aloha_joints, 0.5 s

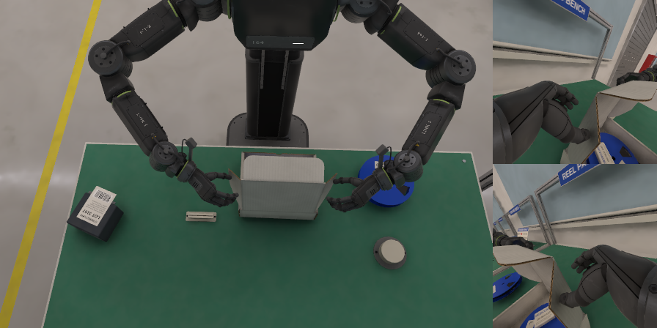R joints 71 58 -92 95 -28 25 160, 530 -124 232, -22 80 -55, 94 33 10, 47, tips 12 10 105, 18 69 106, 3 69 105, -11 69 102, -23 71 92. L joints 56 60 -72 92 -41 35 167, 531 161 232, -23 -80 -56, -93 34 -10, 47, tips 12 -10 105, 18 -69 106, 3 -69 105, -11 -69 102, -23 -71 92. Torso joints 826. Base. Camera 891 -56 1194, -41 -3 -91, -4 100 -1
[0.982, 1.047, -1.252, 1.607, -0.718, 0.615, 2.913, 0.58, 0.012, -0.010, 0.105, 0.018, -0.069, 0.106, 0.003, -0.069, 0.105, -0.011, -0.069, 0.102, -0.023, -0.071, 0.092, 1.235, 1.017, -1.608, 1.666, -0.491, 0.432, 2.794, 0.58, 0.012, 0.010, 0.105, 0.018, 0.069, 0.106, 0.003, 0.069, 0.105, -0.011, 0.069, 0.102, -0.023, 0.071, 0.092, 0.826, 0.000, 0.000, 0.000]

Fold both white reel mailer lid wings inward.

[0.875, 1.105, -1.218, 1.783, -0.719, 0.447, 2.793, 0.58, 0.012, -0.010, 0.105, 0.017, -0.069, 0.105, 0.003, -0.069, 0.105, -0.011, -0.069, 0.102, -0.023, -0.071, 0.091, 1.143, 1.064, -1.568, 1.828, -0.498, 0.275, 2.656, 0.58, 0.013, 0.010, 0.104, 0.018, 0.070, 0.106, 0.004, 0.069, 0.105, -0.011, 0.069, 0.102, -0.023, 0.071, 0.091, 0.826, 0.000, 0.000, 0.000]
